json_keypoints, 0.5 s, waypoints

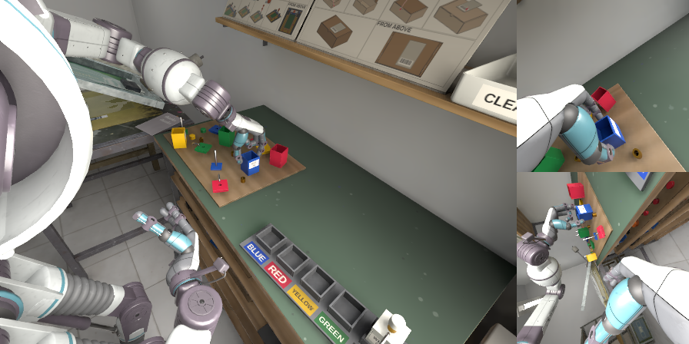R 224 24 907, -29 82 50, 51 57 -64, 119, tips 21 -14 152, 30 130 154, 6 130 155. L 579 170 854, 0 0 -100, -100 -3 0, 37, tips 21 -18 153, 21 -97 154, 8 -55 93. Base. Camera 171 -463 1395, 45 63 -63, 83 -56 3
{"right": {"points": [259.4, -73.7, 847.8, 188.5, -15.5, 951.8, 259.6, 64.1, 862.8], "thumb": [21.3, -13.6, 151.9], "index": [29.9, 129.6, 153.6], "middle": [5.8, 130.3, 154.5]}, "left": {"points": [579.7, 170.0, 974.2, 550.6, 169.3, 854.3, 607.9, 170.7, 854.1], "thumb": [21.2, -18.3, 153.2], "index": [21.4, -97.5, 154.4], "middle": [8.4, -54.6, 92.8]}, "base": [0.0, 0.0, 0.000]}

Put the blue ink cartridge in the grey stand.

{"right": {"points": [259.8, -75.0, 846.8, 189.0, -16.7, 950.9, 260.1, 62.9, 861.9], "thumb": [21.2, -13.5, 151.9], "index": [30.0, 129.5, 153.6], "middle": [5.7, 130.2, 154.5]}, "left": {"points": [579.3, 170.1, 973.9, 555.0, 169.4, 854.0, 602.9, 170.6, 853.8], "thumb": [21.2, -25.4, 153.3], "index": [21.5, -90.2, 154.5], "middle": [8.4, -54.7, 92.4]}, "base": [0.4, -0.2, 0.000]}
